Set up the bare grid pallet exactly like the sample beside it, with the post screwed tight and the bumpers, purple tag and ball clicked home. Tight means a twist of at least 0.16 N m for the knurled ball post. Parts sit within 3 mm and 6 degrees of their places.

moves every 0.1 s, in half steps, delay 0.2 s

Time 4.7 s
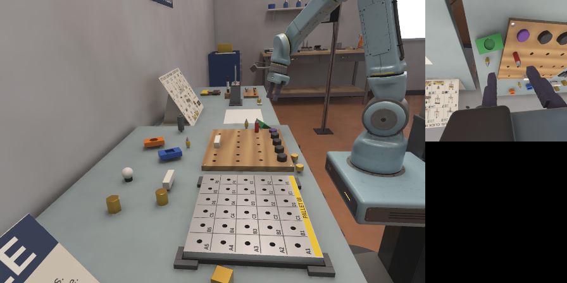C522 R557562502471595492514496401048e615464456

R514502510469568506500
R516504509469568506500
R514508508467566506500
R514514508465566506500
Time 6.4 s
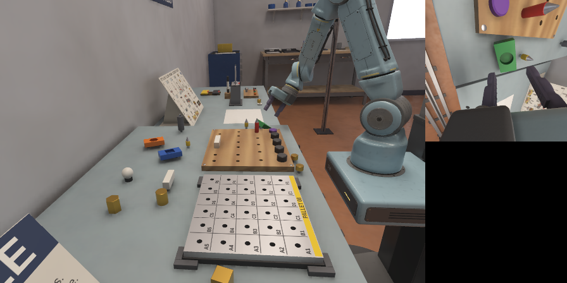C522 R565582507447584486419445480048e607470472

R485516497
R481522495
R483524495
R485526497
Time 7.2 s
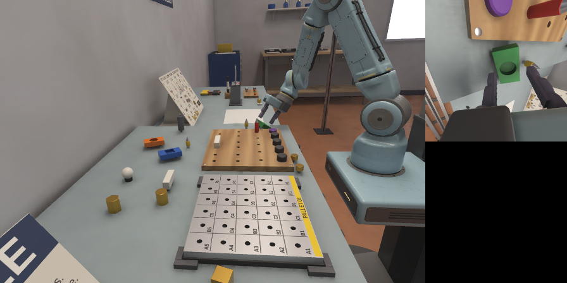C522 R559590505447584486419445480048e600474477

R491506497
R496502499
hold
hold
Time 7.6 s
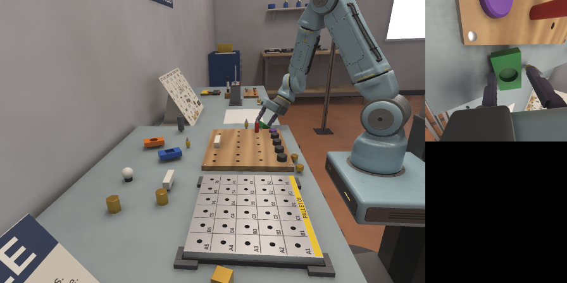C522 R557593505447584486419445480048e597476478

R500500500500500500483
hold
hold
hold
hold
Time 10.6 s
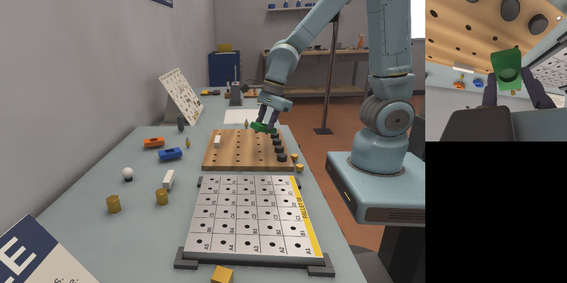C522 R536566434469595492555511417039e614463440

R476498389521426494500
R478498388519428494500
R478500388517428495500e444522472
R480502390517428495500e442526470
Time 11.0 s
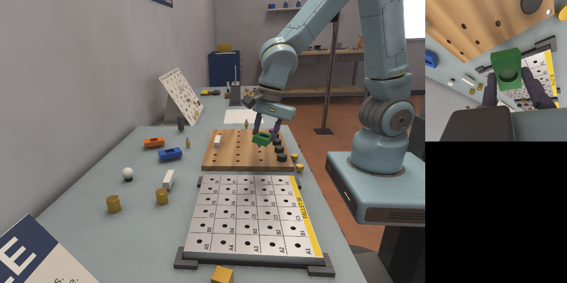C522 R531566410476597494590520462039e604466434

R482502389517426495500
R484500387515426493500
R486500389513426494500
R488502390511426492500
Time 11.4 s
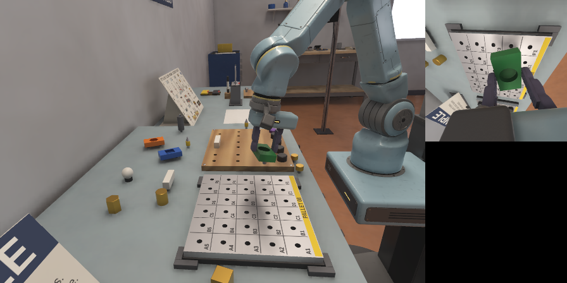C522 R527566385483599496597517520039e592471426

R490502388509426492500
R489502392509426492500
R491502394507424493500
R492504398505428493500
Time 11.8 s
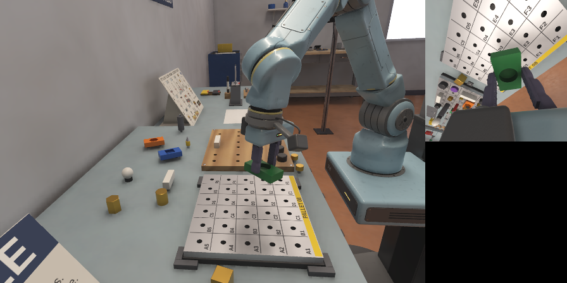C522 R524566360491600498571508570039e579481416

R494510410503436493500
R497520425503446493500
R498540456501466496500e472546469
R499552482e477530488
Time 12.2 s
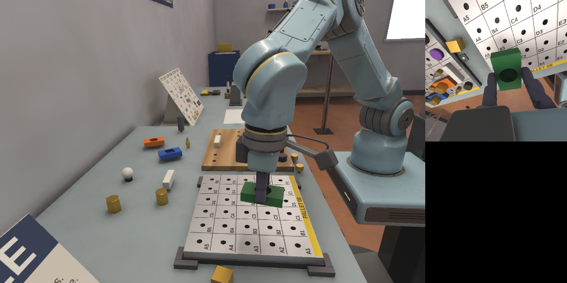C522 R522567338498600499525501597039e570494403

R498546498500498500500
R500528500
R500512502
hold
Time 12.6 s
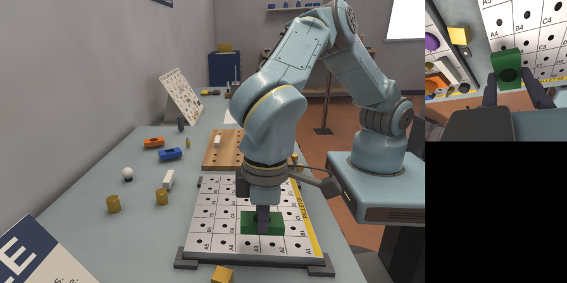C522 R522577332500600500510500600039e565501398

R500498500
hold
hold
hold
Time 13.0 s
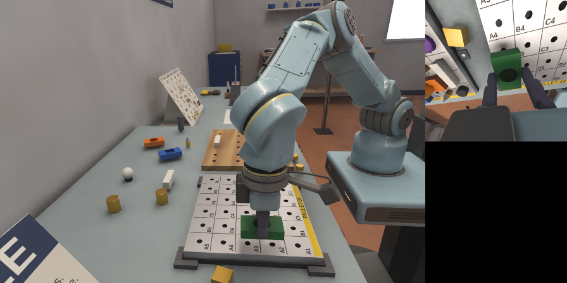C522 R522579332500600500510500600039e564502398

R498512502500498500500
R496522503
R498520500
R500512500
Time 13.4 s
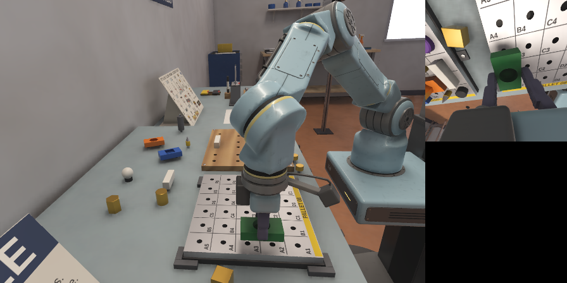C522 R522580332500600500509500600039e564502398

R500510500
R500510500
R500508500
R500510500
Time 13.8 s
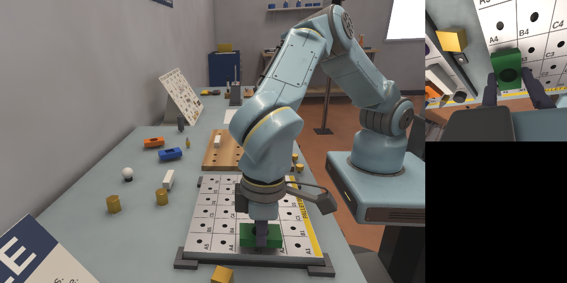C522 R521583332500600500509500600039e563504397

R500512500
R500510500
hold
R500502500
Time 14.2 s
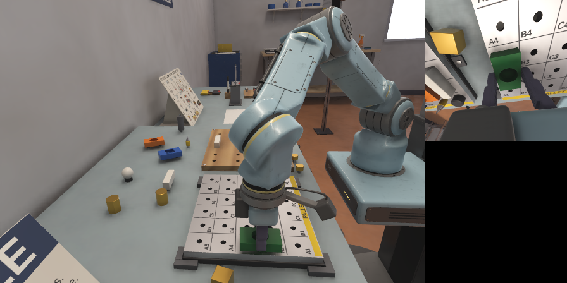C522 R522586332500600500509500600039e563505397

hold
hold
R500502500500500500510
R500502500500500500506
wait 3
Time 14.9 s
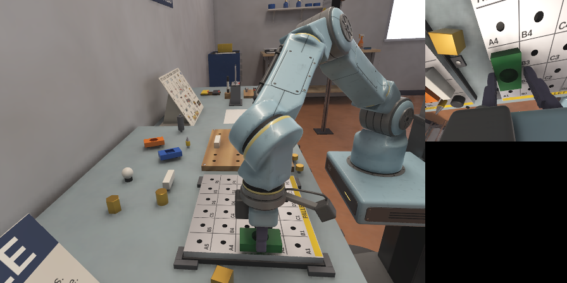C522 R522586332500600500509500600048e562505397

hold
R500498498
R499494496
R500482498
R496468501500504500500
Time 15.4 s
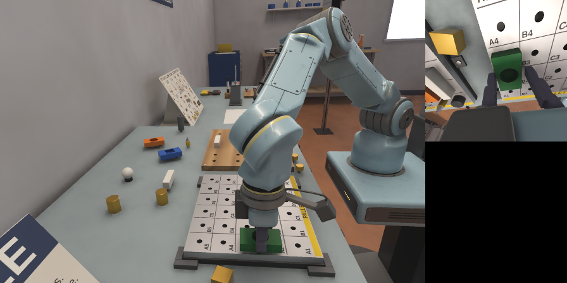C522 R521586332500600500509500600045e563505397

R483452509496516503500
R462448517493528507491
R438464529488546510500
R423486536484560513500
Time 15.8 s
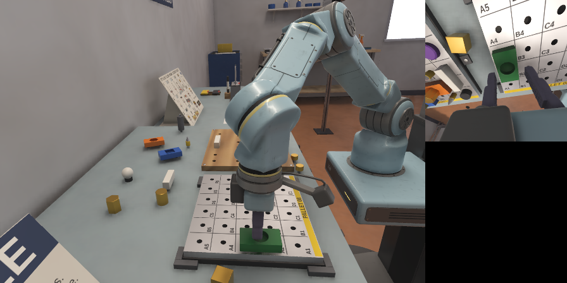C522 R519578333498600498517502598045e564502398

R414496542480566512500e484500533
R413496544476568513500e480502536
R414496544475566511500
R414496544473566509500
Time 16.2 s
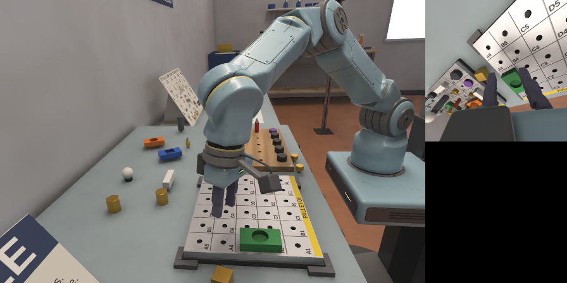C522 R501574341486598489558517580036e562500404

R415498546469566506500
R417498548468564504500
R419498547466562502500
R419500545464560502500
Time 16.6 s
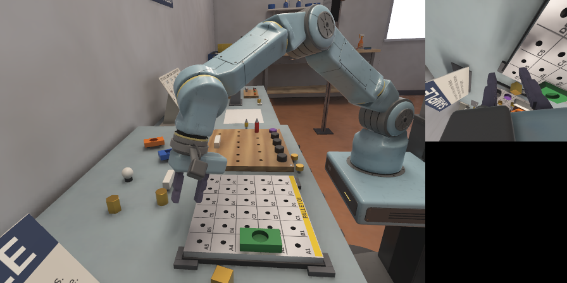C522 R482573351473594478587534535036e559502410

R417500548460560501500
R421500547459558497500
R421500547457556496500
R423504545454554494500
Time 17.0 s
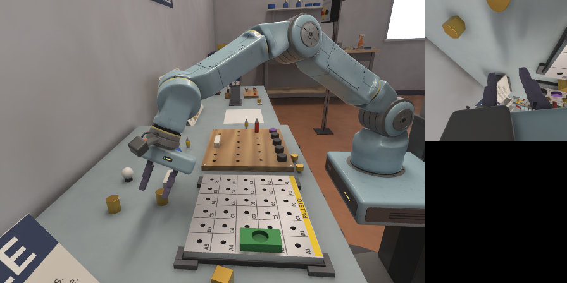C522 R464573361460586468592536482036e554505416

R423506545454554492500
R426510542454550492500e466548535
R439526535460540495500
R456540526469528496500
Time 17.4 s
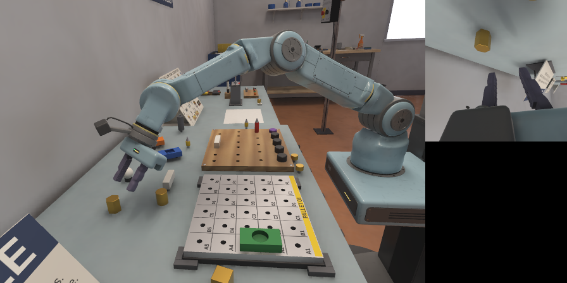C522 R447574371449576460575516436036e547514423

R475538511481514497500
R491526504494504499500
R500512500
hold
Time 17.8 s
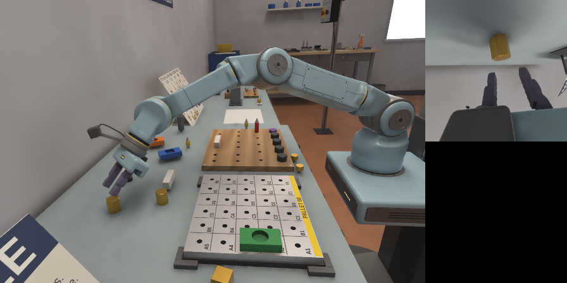C522 R438581376444570455562500422036e541523428

hold
hold
hold
R501482514502502498500
R502468534501504496512
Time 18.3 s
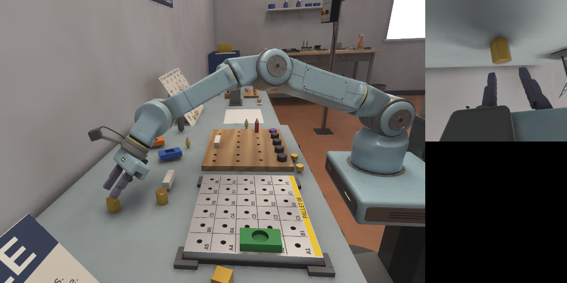C522 R439582376444570455562500422036e541524428

R507468572503508493500
R509480606506510489500
R510488622505510485500
R509498626505512485500
